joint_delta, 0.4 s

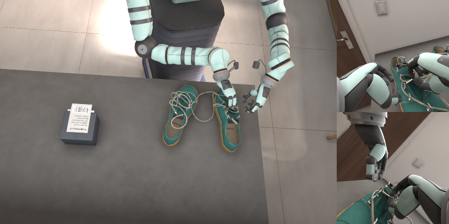R joints 48 11 -51 91 0 -85 99, 579 32 80, 56 8 -83, 83 -5 55, 0, tips 14 31 91, 16 42 92, 6 37 55. L joints 42 26 -19 89 71 -73 52, 585 84 86, -7 -56 -82, -98 17 -4, 7, tips 14 -26 91, 15 -53 92, 5 -37 62. Torso joints 249. Base. Camera 917 -356 1014, -36 14 -92, 23 97 6

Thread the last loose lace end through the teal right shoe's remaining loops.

R500500500500500501500500t500504498i501497498m500500501 L500500500501499499501501t500500500i500500500m500500499 B500500500
